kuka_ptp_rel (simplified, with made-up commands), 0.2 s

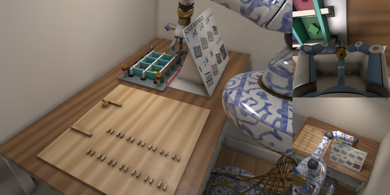R joints 1 68 -59 82 62 65 53, 514 -304 67, 1 1 -100, -56 -83 -1, 32, tips 0 -24 132, 21 12 133, -21 12 133. Torso joints 573. Base. Camera 170 684 522, 40 -70 -59, -87 -48 -2

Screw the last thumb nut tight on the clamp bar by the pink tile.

PTP_REL {A1 -0.88, A2 -1.88, A3 -0.91, A4 0.58, A5 -1.40, A6 1.14, A7 0.67}
GRIP(33.6)
SET_thumb({thumb_x 0.0, thumb_y -1.9, thumb_z 0.6})
SET_middle({middle_x -1.7, middle_y -0.4, middle_z 0.1})
